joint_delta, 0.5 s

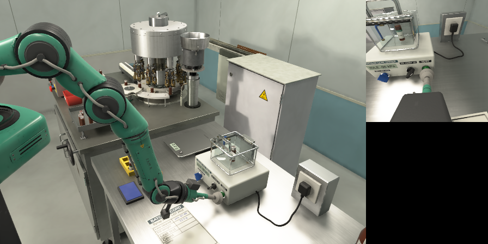R joints 60 75 52 39 -18 -45 5, 405 -480 36, 60 -60 -53, -71 -70 0, 40. Torso joints 969. Camera -363 -554 758, 85 22 -48, 25 -97 0

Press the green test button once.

R489588429435498547518500
